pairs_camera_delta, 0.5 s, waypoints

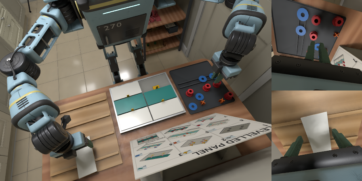R -229 241 621, 9 51 86, 93 -35 11, 85. L 361 -53 686, 7 51 86, 29 81 -50, 13. Base. Camera 701, -7 -50 -86

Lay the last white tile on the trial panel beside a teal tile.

R: position x=+5 y=+14 z=+23 rotation rx=-0.2 ry=-0.2 rz=-0.3 | L: position x=+0 y=+0 z=+0 rotation rx=+0.1 ry=+0.2 rz=+0.8 | base forward=+0 left=+0 turn_left=+0.0
